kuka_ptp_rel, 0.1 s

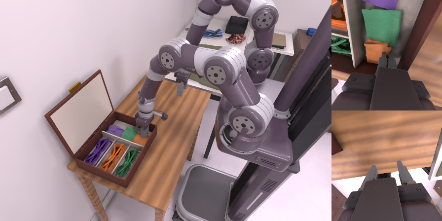R joints -9 15 37 112 0 15 9, 355 -141 154, 1 0 -100, 0 -100 0, 59. L joints -16 46 40 73 -20 24 35, 450 113 29, 0 14 -99, 1 -99 -14, 7. Torso joints 744. Base. Camera 160 667 813, 23 -67 -70, -93 -37 5

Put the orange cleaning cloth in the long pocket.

L: PTP_REL {A1 0.73, A2 -0.18, A3 -0.27, A4 0.98, A5 3.24, A6 -1.31, A7 -3.59}
L: GRIP(7.6)
